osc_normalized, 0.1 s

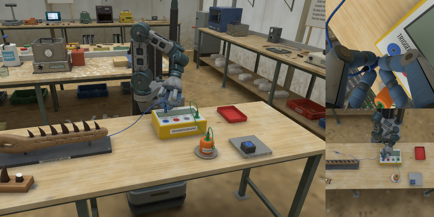R 458 -22 160, 44 -38 -81, 6 92 -39, 13, tips 0 -21 156, 10 0 154, 0 11 154, -21 0 156. Base. Camera 1512 -336 695, -86 24 -44, 26 97 1

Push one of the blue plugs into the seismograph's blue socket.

[0.000, 0.000, 0.000, 0.000, 0.000, 0.000, 1.00, 0.000, 0.000, 0.000, 0.000, 0.000, 0.000, 0.000, 0.000, 0.000, 0.000, 0.000, 0.000, 0.000, 0.000, 0.000]
